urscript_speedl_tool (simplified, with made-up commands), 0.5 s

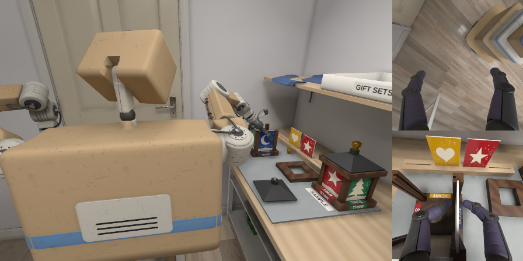R 392 425 989, 69 72 5, 10 -3 -99, 21, tips 0 -20 146, 0 18 147. L -531 414 663, 0 100 -1, 78 -1 -62, 126, tips 0 75 146, 0 -74 147. Base. Camera 543, 0 36 93, 100 1 0

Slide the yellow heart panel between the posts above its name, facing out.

right: speedl(in_tool([0.013, 0.000, -0.012, 0.00, 0.00, 0.00]), a=5)
right: rq_move(214)
right: set_thumb([0.000, 0.000, 0.000])
right: set_index([0.000, 0.000, 0.000])
left: speedl(in_tool([0.000, 0.000, 0.000, 0.00, 0.00, 0.00]), a=5)
left: rq_move(0)
left: set_thumb([0.000, 0.000, 0.000])
left: set_index([0.000, 0.000, 0.000])
set_base([0.000, 0.000, 0.000])
